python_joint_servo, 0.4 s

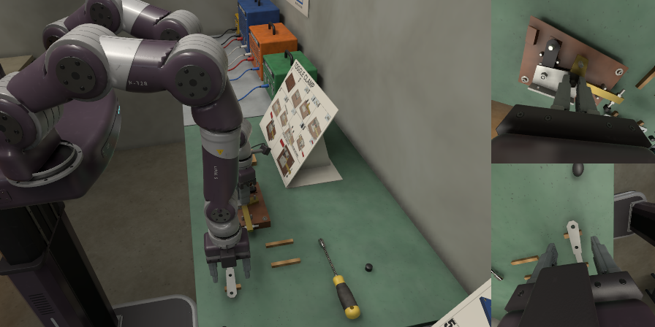R joints 10 61 23 100 -3 -5 85, 370 -245 59, 1 0 -100, -100 5 -1, 63. L joints -24 62 34 65 1 18 -140, 440 15 54, 0 0 -100, 27 -96 0, 15. Torso joints 926. Base. Camera 359 -769 758, 10 80 -59, 99 -16 -6
right.servo_j([0.180, 1.073, 0.405, 1.751, -0.046, -0.096, 1.483])
right.gripper.move(0.063)
left.servo_j([-0.427, 1.082, 0.591, 1.141, 0.010, 0.322, -2.449])
left.gripper.move(0.015)
torso.move(0.926)
base.move(0.000, 0.000, 0.000)

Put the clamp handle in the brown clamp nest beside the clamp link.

left.servo_j([-0.429, 1.080, 0.592, 1.146, -0.004, 0.317, -1.474])
